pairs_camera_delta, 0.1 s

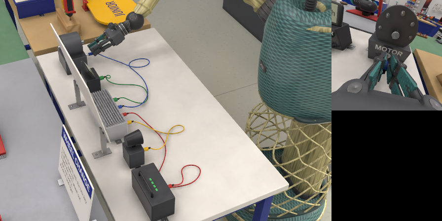R -333 -286 2184, -82 57 -3, -45 -60 66, 13. Camera 1313, 2 -74 -67

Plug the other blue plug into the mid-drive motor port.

position x=-4 y=+1 z=-2 rotation rx=+0.0 ry=+0.0 rz=+0.1 grip=-13
